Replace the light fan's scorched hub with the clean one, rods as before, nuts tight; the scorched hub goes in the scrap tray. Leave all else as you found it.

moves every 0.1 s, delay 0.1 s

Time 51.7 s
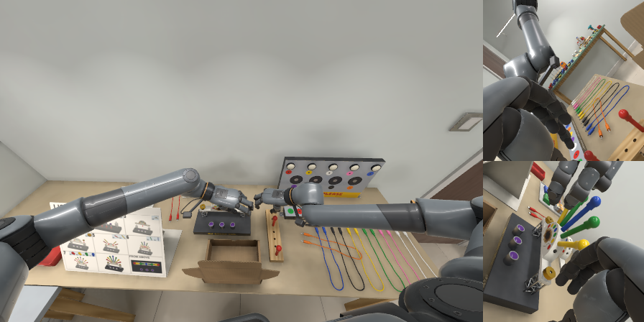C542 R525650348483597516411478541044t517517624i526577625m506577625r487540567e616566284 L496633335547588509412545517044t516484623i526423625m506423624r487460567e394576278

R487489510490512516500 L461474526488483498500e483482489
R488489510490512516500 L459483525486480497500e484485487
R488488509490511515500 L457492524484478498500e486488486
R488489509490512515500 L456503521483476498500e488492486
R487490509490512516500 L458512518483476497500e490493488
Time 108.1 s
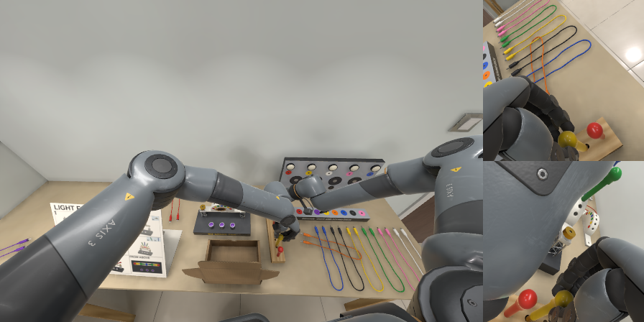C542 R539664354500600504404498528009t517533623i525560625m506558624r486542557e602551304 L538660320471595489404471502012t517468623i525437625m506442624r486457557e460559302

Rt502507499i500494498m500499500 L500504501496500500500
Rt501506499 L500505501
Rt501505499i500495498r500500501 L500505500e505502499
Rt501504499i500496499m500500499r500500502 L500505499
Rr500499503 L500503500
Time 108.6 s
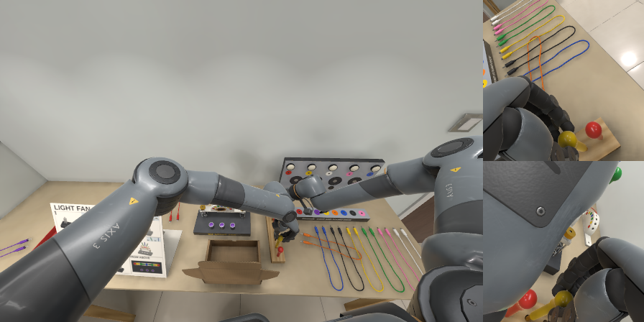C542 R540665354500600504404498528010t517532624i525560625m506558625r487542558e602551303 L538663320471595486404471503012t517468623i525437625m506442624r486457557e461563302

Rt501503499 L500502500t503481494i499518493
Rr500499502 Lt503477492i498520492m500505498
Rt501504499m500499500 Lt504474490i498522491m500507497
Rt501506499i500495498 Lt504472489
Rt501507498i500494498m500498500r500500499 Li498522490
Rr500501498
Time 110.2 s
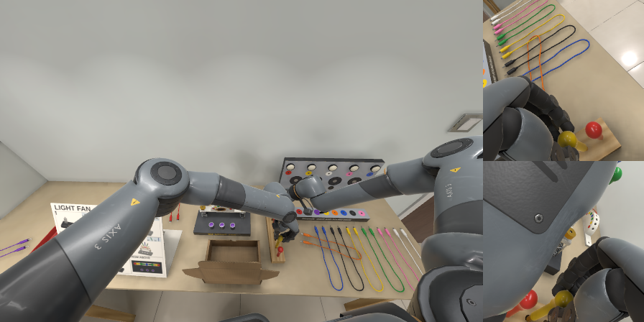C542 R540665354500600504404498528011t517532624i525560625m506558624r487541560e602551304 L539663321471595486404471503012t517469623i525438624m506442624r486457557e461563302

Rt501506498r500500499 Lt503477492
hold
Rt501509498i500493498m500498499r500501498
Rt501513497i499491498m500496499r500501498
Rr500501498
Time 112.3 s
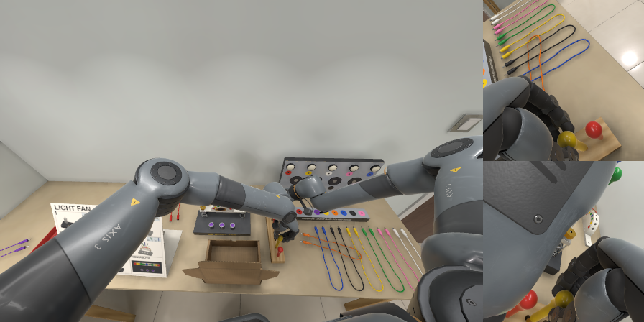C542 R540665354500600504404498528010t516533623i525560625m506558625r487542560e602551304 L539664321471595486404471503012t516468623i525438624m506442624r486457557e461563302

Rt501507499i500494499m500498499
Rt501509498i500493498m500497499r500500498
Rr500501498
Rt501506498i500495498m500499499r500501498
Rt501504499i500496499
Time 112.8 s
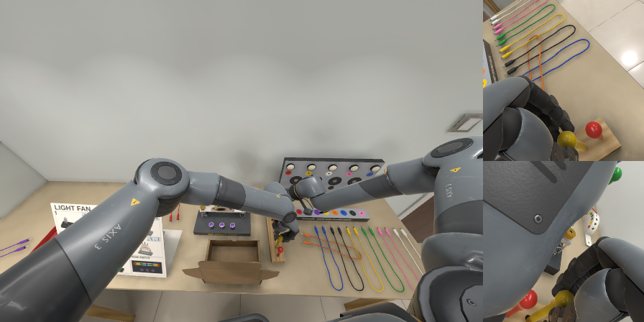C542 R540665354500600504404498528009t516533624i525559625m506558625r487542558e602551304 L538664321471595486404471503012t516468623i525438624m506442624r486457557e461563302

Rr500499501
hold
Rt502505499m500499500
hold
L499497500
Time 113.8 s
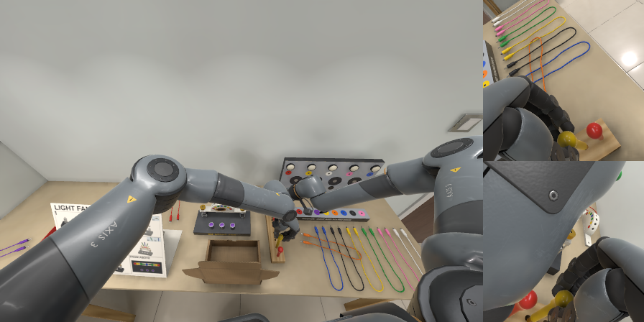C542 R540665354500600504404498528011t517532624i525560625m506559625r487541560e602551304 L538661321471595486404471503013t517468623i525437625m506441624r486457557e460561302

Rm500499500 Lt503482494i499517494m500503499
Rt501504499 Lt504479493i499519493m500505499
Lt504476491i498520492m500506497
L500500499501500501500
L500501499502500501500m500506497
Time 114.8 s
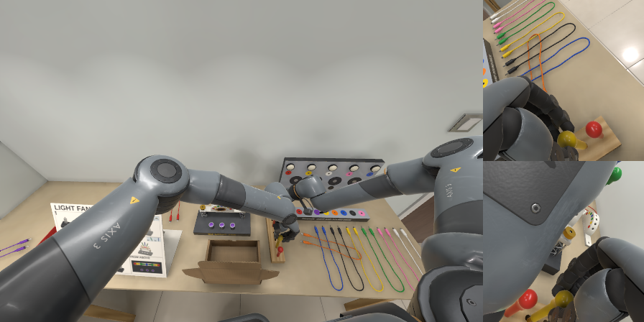C542 R540665354500600504404498528010t517532624i525560625m506558625r487542561e602551304 L538663321469594488405469502012t516468623i525438625m506441624r486457557e461562302

hold
Lt505475491
Lt505473489i498522491m500508497
Lt505472489
L500497499t505473489
L500492499i498521491m500507497
L500492500t505474490
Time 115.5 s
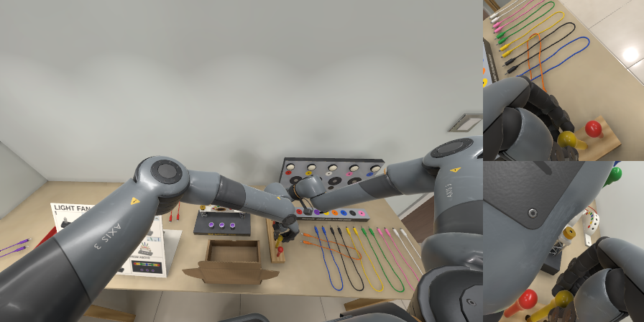C542 R539665354500600504404498528010t517532624i525560625m506558625r487542561e602551304 L538663320469594488405470502012t516468623i525438625m506441624r486457557e461562302

Lt505476491i498520492m500506497
hold
Lt505477492m500505498
Lt504478492i498519492
L500500500500500499500
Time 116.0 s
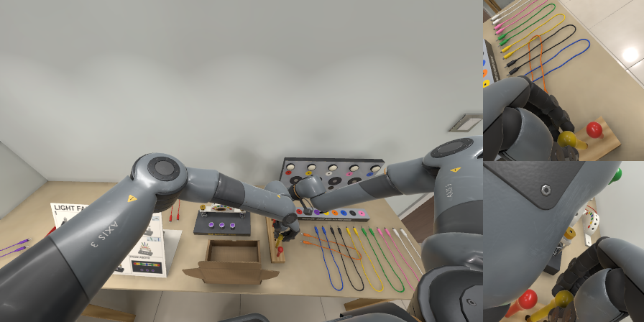C542 R540665354500600504404498528010t517532624i525560625m506558625r487542561e602551303 L538661320469594488405470502012t517468623i525438625m506441624r486457557e461560302

L499500499501500498500
L499502499
L500504500
L500505501
L500505500
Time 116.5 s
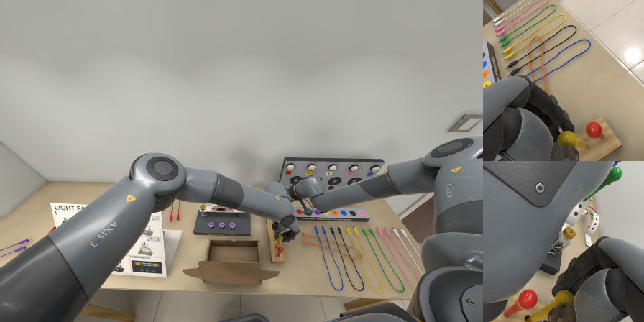C542 R540665354500600504404498528010t517532624i525560625m506558625r487542561e602551304 L538662320471595489404471502012t517468623i525438624m506441624r486457557e460561302

L500504499
hold
hold
R500504500 L500503500
R501508499 L500507500
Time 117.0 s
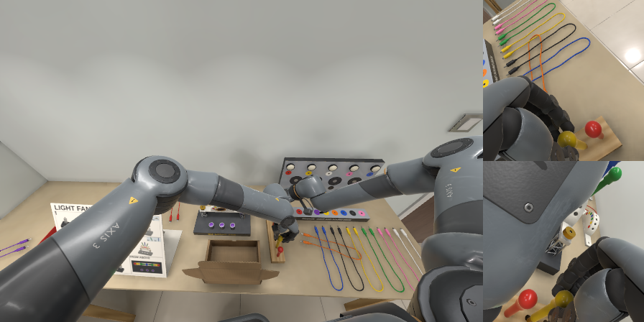C542 R540665354500600504404498528010t517532623i525560625m506558625r487542561e602552304 L538664320471595489404471502012t517468623i525438624m506441624r486457557e460562302

R501510499 L500509500
R501510499 L500508501
R501508499t501505499i500496499 L500505500
Rt500504499i500498499m500498499r500500499
Rt500502500
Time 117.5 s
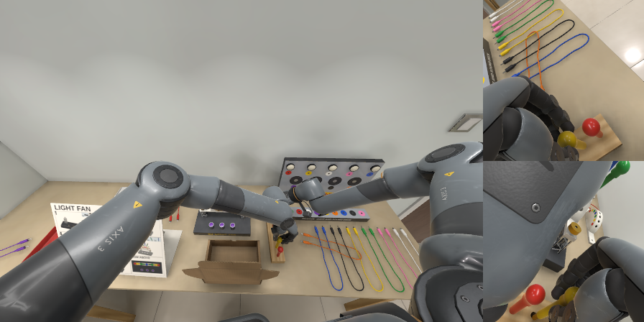C542 R540669353500600504404498528005t517535623i524556624m506558625r487542561e602555303 L538667320471595489404471502012t517468623i525438624m506441624r486457557e461565301

Rt500501500r500499500
hold
Rt500501500i500500501r500500502
R500499501t499500500m500499500r500500502
R500498501r500500502
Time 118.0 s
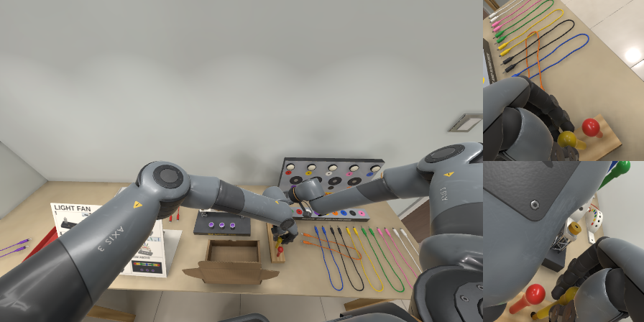C542 R540669353500600504404498528006t517535623i524557624m506558624r487541561e602555304 L538667320471595489404471502012t517468623i525438624m506441624r486457557e461565301

R498497499r500500502
R497498498t501500500
R497499499i500501500
R498500499r500500501 L500500500
R499502499m500500499
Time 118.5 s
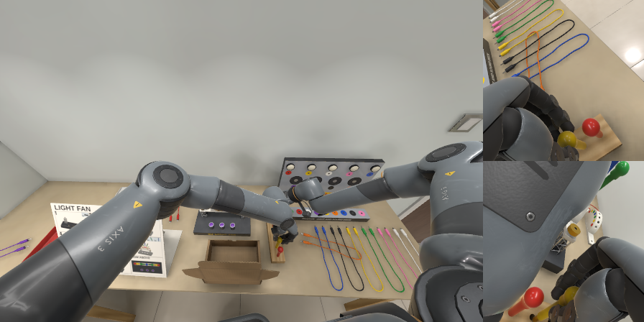C542 R539668353500600504404499528007t517534623i524557625m506557625r487541564e602554304 L538667320471595489404471502012t517468623i525438624m506441624r486457557e461565301

R500504499t499500500
R500505500
R500505500i500499499m500499500r500499501
R500504500i500501500m500501501
Ri500499500m500499501
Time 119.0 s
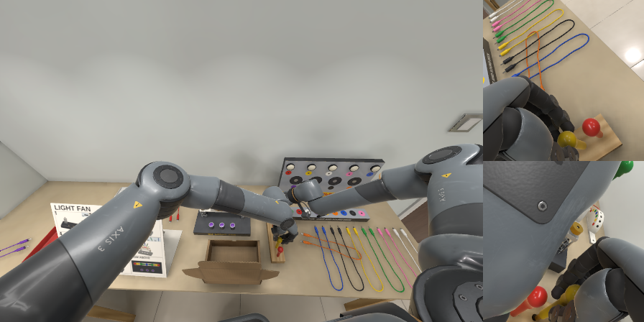C542 R539670353500600504404499528007t517534623i524557624m506557624r487540565e601556304 L538667320471595489404471502012t517468623i525438624m506441624r486457557e461565301

Rm500499500
Ri500501500m500501500
Rt500501500i500499500m500499500
Rt501505499i500497499m500497499
Rt501510497i500494498m500494498r500501498
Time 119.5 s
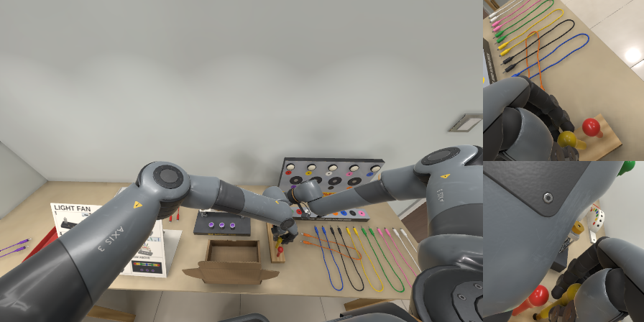C542 R539670353500600504404498528007t517534623i524558625m506558625r487540565e601556304 L538667320471595489404471502012t517468623i525438624m506441624r486457557e461565301

Rt502515495i499492497m500492497r500500497
Rt502519492i499490496m500491495
R499499500t502520492i499490496m500490495r500500497
R499498500t502520492i499489496r500500497
R500498499t502519493
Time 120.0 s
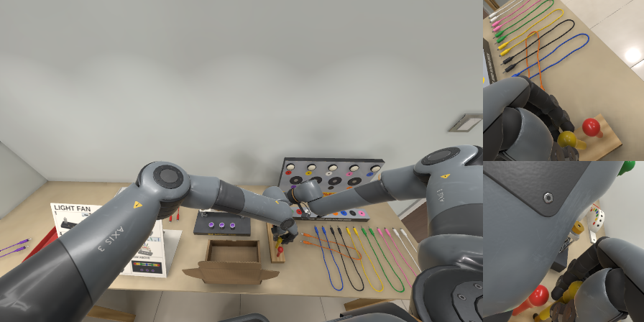C542 R539670353500600504404498528001t517538622i524556624m506555624r487540562e601556304 L538667320471595489404471502012t517468623i525438624m506441624r486457557e461565301

R500498497r500500497
R500498497
R500499497
Rr500501499
hold
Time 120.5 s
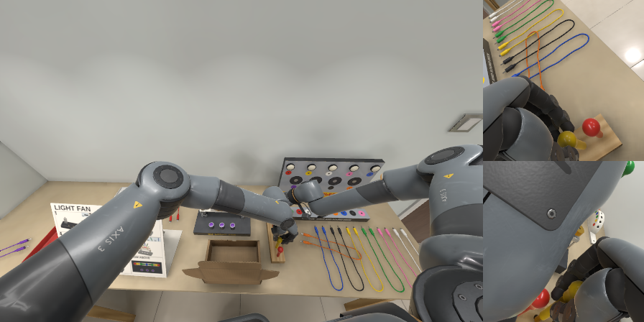C542 R539669352500600504404499528001t517538623i524556624m506555624r487540558e602556303 L538667320471595489404471502012t517468623i525438624m506441624r486457557e461565301

hold
R501500501498500502500r500501499
R502499502497500504500
R502499504497500505500
R501500503497500504500
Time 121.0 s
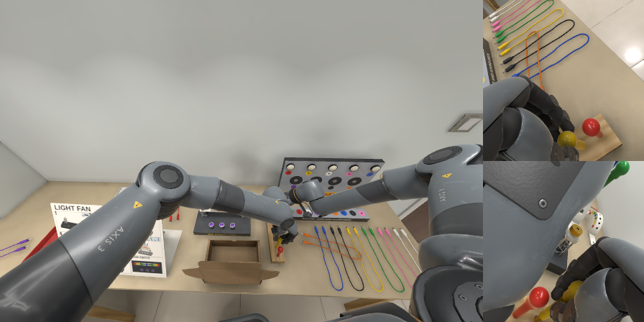C542 R539669353495600501404495528001t517538623i524556624m506555624r487542557e601556304 L538667320471595489404471502012t517468623i525438624m506441624r486457557e461565301

R501501502498500502500
R500501501499500501500
R500502501
R499503500
R499504500
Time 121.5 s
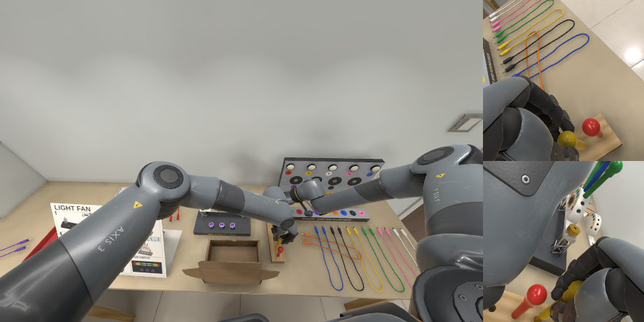C542 R539670354492600499404493528001t517538623i524556624m506555624r487542557e600557305 L538667320471595489404471502012t517468623i525438624m506441624r486457557e461565301

R500505500
hold
R500501500
hold
hold
R500503500t501518493r500501500
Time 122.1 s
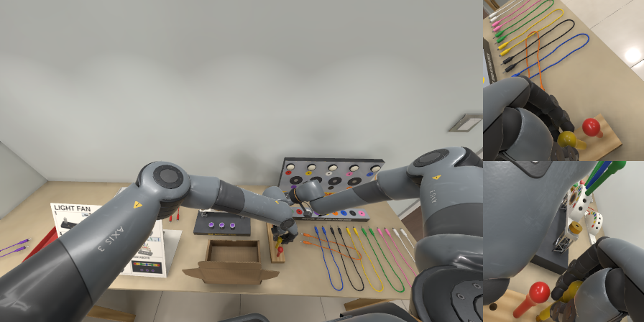C542 R539672354492600499404493528001t517538623i524556624m506555624r487542557e600558305 L538667320471595489404471502012t517468623i525438624m506441624r486457557e461565301

R500506499
R500508499
R500507500
R499504500
hold
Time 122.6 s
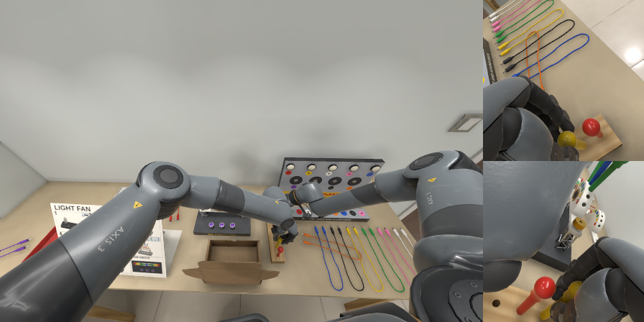C542 R539675354493600499404493528001t517538623i524555624m506555624r486543557e599561305 L538667320471595489404471502012t517468623i525438624m506441624r486457557e461565301

hold
hold
Rt501510497i500494498m500495498 Lt501489497i499510497m500503499
Rt500501500i500499500m500499500 Lt500499500i500501500m500501500
Rt500499500i500501500m500501500 Lt500501500i500499500m500499500
Rt500499500i500502500m500502500 Lt500501500i500498500m500498500
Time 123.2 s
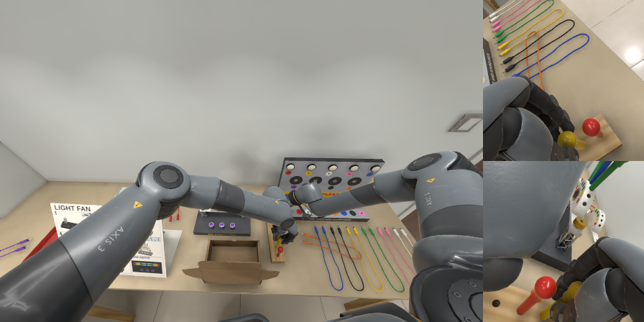C542 R539675354493600499404493528004t517536623i524556625m506556625r486543557e599561305 L538667320471595489404471502014t516470623i525437625m506441625r486457557e461565301

Rt500499499i500502499m500502499 Lt500501500i500498500m500497500
Rt500498500i500503500m500503500 Lt500502500i500498500m500497500
Rt500491500i501510500m500510500r500499504 Lt501508500i501492500m500488500r500501504
Rt500485501i502516500m500516500r500499505 Lt501513500i501487500m500484500r500501505
Rt500483501i502517500m500517500r500499505 Lt500511500i501490500m500487500r500501505
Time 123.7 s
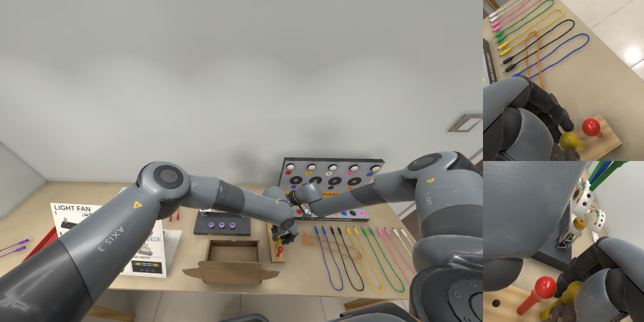C542 R539675354493600499404493528016t517531623i525563625m506563625r487542559e599561305 L538667320471595489404471502027t517475624i526430625m506433625r487458558e461565301

Rt500489500i501511500m500511500r500499505 Lr500501505
Rr500499504 Lt500502500r500501505
Ri500501500m500501500r500499504 Lr500501504
hold
hold
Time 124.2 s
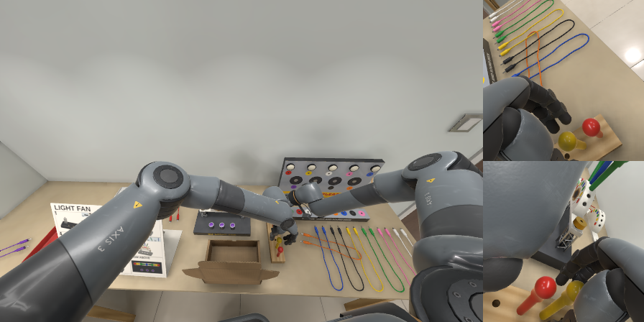C542 R539675354493600499404493528043t516517623i526577624m506577625r487541566e599561305 L538667320471595489404471502044t517483624i526423625m506423625r487459566e461565301

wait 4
R500499500
hold
hold
hold
R500499500
L500499500
R500497500
R500492500 L500499500
R500487500 L500498500
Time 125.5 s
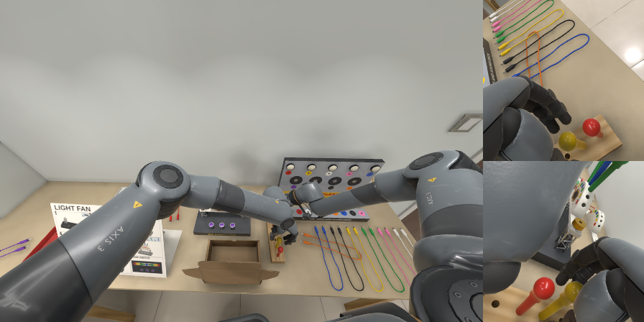C542 R539673354492600499404493528043t516517623i526577624m506577625r487541566e600560305 L538667320471595489404471502044t517483624i526423625m506423625r487459566e461565301

R500483500 L501497500
R500482499 L503492501
R500483500 L505483502
R502483500 L500476505500499499500
R501481500 L491472510500497498500
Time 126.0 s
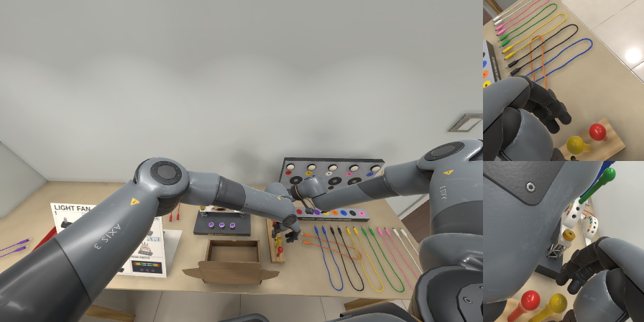C542 R539664353492600499404493528043t516517623i526577624m506577625r487541566e601552304 L539660322472595489404472501044t517483624i526423625m506423625r487459566e459561302

R496480501500501501500 L479471516500495496500
R487480502499503502500 L468471520500493494500
R481481503499506504500 L461472522500492493500e454478503
R476481503499507505500 L459472522500492493500e454478498
R474481502499507505500 L459471522501492494500
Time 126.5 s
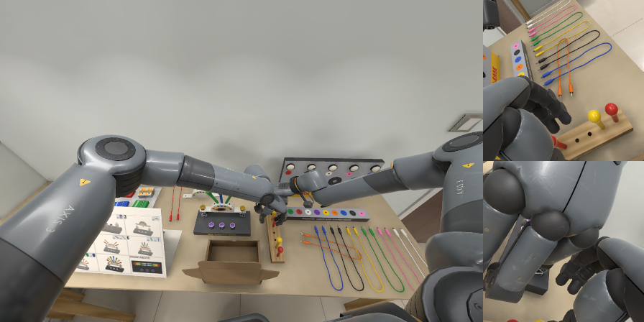C542 R532653354487599498407488536043t516517623i526577624m506577625r487541566e603547302 L523644332484598487402483489044t517483624i526423625m506423625r487459566e438549304

R474480503499508505500 L461472522501492494500
R474481503498508506500 L461472523500492493500
R474481503498508506500 L460473522500492493500
R473481503499508506500 L459474522500492493500e462493484
R473480503499508506500 L457476522500491493500
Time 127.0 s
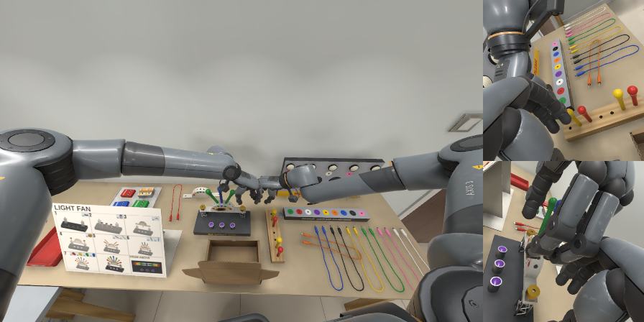C542 R518643356476597498415480549043t516517623i526577624m506577625r487541566e605549301 L502629344499599488404496474044t517483624i526423625m506423625r487459566e415544297

R474480503499507505500 L454481521500489491500
R474481502500507505500 L451489519501487489500
R474482502500507506500 L449498516501486488500e463512473
R476483502499507505500 L448505514501485487500e467516473
R479486503499507504500 L450508512501485487500e470519472
